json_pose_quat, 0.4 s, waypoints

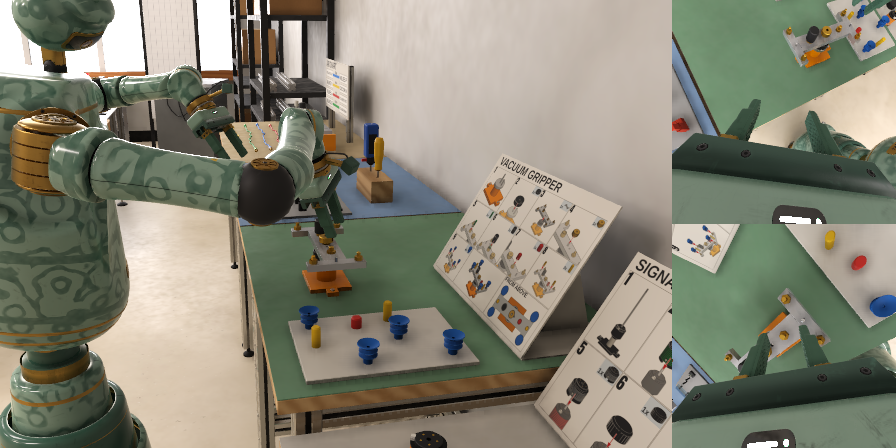R 549 -114 162, 34 8 -94, -59 -76 -28, 42. L 425 258 238, 44 -46 -77, -72 -70 1, 64. Base. Camera 151 -1218 555, 32 89 -32, 94 -34 0
{"right": {"position": [0.549, -0.114, 0.162], "rotation": [0.095, -0.926, 0.333, -0.150], "gripper": 0.042}, "left": {"position": [0.425, 0.258, 0.238], "rotation": [0.136, 0.867, -0.366, 0.309], "gripper": 0.064}, "base": [0.000, 0.000, 0.000]}

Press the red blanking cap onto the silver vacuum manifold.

{"right": {"position": [0.537, -0.191, 0.129], "rotation": [0.080, -0.960, 0.098, -0.250]}, "left": {"rotation": [0.135, 0.867, -0.366, 0.309]}}
